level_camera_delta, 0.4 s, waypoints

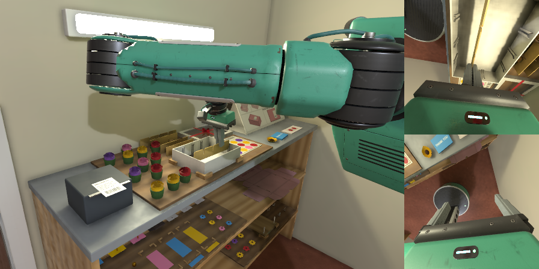R 577 122 1030, 0 100 0, 82 0 57, 110. L 77 318 821, 16 97 16, -75 1 67, 1. Base. Camera 1195, 2 33 94, 100 -4 0

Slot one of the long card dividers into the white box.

R500500500 L499527500500500500499 B500500500
